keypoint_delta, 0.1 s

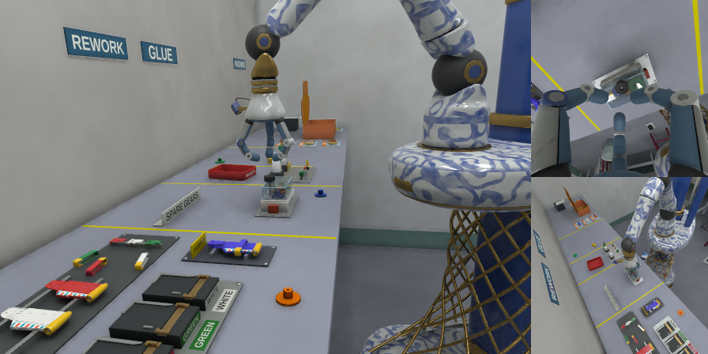R -3 169 826, 0 100 1, 94 0 34, 34, tips 0 -25 133, 21 12 132, -21 12 132. Base. Camera 282, -1 25 97, 100 4 0

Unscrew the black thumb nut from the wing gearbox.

R500522500496500498504501501t500501500i500500500m500500500
